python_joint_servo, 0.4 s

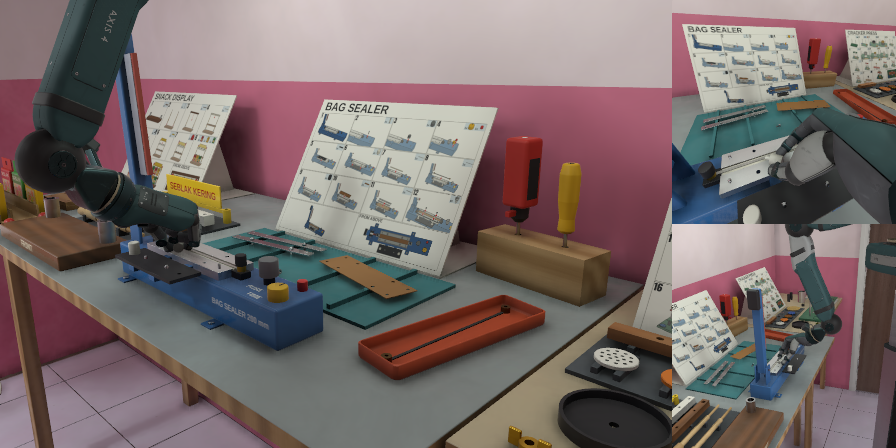R joints 48 92 114 -77 55, 351 -270 881, 64 2 -77, 1 -100 -2, 5, tips 14 31 125, 16 58 125, 6 44 68. Torso joints 934. Base. Camera -499 -459 1138, 96 -5 -26, -6 -100 -1
arm.servo_j([0.840, 1.604, 1.988, -1.348, 0.964])
arm.gripper.move(0.005)
arm.move_thumb(0.014, 0.031, 0.125)
arm.move_index(0.016, 0.058, 0.125)
arm.move_middle(0.006, 0.044, 0.068)
torso.move(0.934)
base.move(0.000, 0.000, 0.000)

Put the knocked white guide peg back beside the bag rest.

arm.servo_j([0.842, 1.577, 2.017, -1.353, 0.963])
arm.gripper.move(0.000)
arm.move_thumb(0.016, 0.040, 0.123)
arm.move_index(0.017, 0.054, 0.124)
arm.move_middle(0.006, 0.044, 0.067)
